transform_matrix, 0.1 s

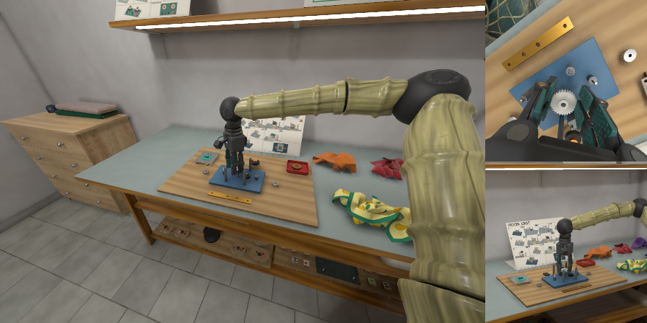R 696 -47 86, -1 0 -100, 95 32 -1, 42. Base. Head -7 32. Camera 139 -11 465, 84 -10 -54, -12 -99 0
matrix: -0.323 0.946 -0.005 0.696 0.946 0.323 -0.003 -0.047 -0.002 -0.006 -1.000 0.086; gripper: 0.042
base: 0.000 0.000 0.000
head: -0.123 0.566

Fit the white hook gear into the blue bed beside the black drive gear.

matrix: -0.323 0.946 -0.006 0.696 0.946 0.323 -0.004 -0.047 -0.002 -0.007 -1.000 0.083; gripper: 0.036
